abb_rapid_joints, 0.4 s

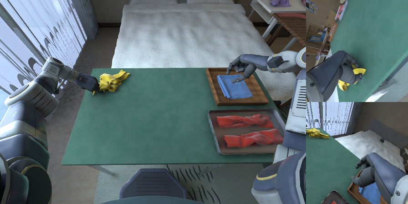R joints 64 49 -41 92 69 -90 -13, 482 -332 1044, 5 28 -96, 94 31 14, 16, tips 15 25 124, 15 69 126, 7 43 74, -10 40 66, -22 39 59. L joints 27 69 -77 0 113 -85 -144, 581 346 819, 29 -3 -96, 23 97 3, 11, tips 15 -28 125, 15 -66 126, 6 -43 75, -10 -40 66, -22 -40 59. Torso joints 608. Base. Head 0 57. Camera 72 0 1461, 56 0 -83, 0 -100 0
T_ROB_R: MoveAbsJ [64.2,49.4,-41.0,91.8,68.6,-90.0,-13.5], vmax, fine, tool0;
T_ROB_R: g_MoveTo 15.9;
T_ROB_R: Set_thumb [14.9,25.0,124.4];
T_ROB_R: Set_index [15.1,68.8,125.6];
T_ROB_R: Set_middle [6.5,43.2,73.9];
T_ROB_R: Set_ring [-10.1,40.2,66.2];
T_ROB_R: Set_little [-21.6,39.3,59.3];
T_ROB_L: MoveAbsJ [26.6,68.8,-77.4,0.0,113.3,-84.5,-144.0], vmax, fine, tool0;
T_ROB_L: g_MoveTo 11.3;
T_ROB_L: Set_thumb [15.2,-28.4,124.6];
T_ROB_L: Set_index [15.1,-65.9,125.5];
T_ROB_L: Set_middle [6.1,-43.3,74.6];
T_ROB_L: Set_ring [-9.8,-40.2,66.4];
T_ROB_L: Set_little [-21.6,-39.5,59.1];
Set_torso [608.5];
Set_base [0.0,0.0,0.0];
Set_head [-0.1,57.2];

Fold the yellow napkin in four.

T_ROB_R: Set_thumb [14.8,24.3,124.4];
T_ROB_R: Set_index [15.0,68.4,125.5];
T_ROB_R: Set_middle [6.5,43.5,73.7];
T_ROB_R: Set_ring [-10.2,40.6,66.0];
T_ROB_R: Set_little [-21.4,39.3,59.4];
T_ROB_L: MoveAbsJ [26.8,68.6,-77.3,0.0,113.3,-84.4,-144.0], vmax, fine, tool0;
T_ROB_L: g_MoveTo 0.0;
T_ROB_L: Set_thumb [15.3,-37.0,124.6];
T_ROB_L: Set_index [16.3,-57.7,125.5];
T_ROB_L: Set_middle [6.0,-43.3,74.8];
T_ROB_L: Set_ring [-10.6,-40.2,65.9];
T_ROB_L: Set_little [-21.4,-39.4,59.0];
